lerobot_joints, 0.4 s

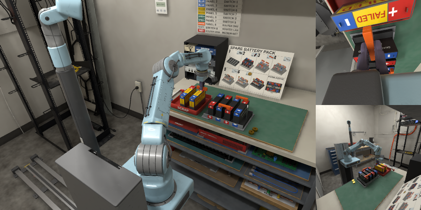R joints -29 57 -41 59 8 89 -123, 706 135 163, 0 0 -100, 100 0 0, 11. Torso joints 580. Base. Camera -372 -425 836, 64 55 -54, 60 -79 -9
{"j1.pos": -28.9, "j2.pos": 56.9, "j3.pos": -40.9, "j4.pos": 58.8, "j5.pos": 8.3, "j6.pos": 89.2, "j7.pos": -123.0, "grip.pos": 15, "t1.pos": 580.2, "forward.pos": 0.0, "left.pos": 0.0, "turn_left.pos": 0.0}

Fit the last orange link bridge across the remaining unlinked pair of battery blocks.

{"j1.pos": -17.7, "j2.pos": 62.2, "j3.pos": -40.3, "j4.pos": 47.8, "j5.pos": 7.0, "j6.pos": 94.8, "j7.pos": -129.9, "grip.pos": 0, "t1.pos": 581.4, "forward.pos": 0.0, "left.pos": 0.0, "turn_left.pos": 0.0}
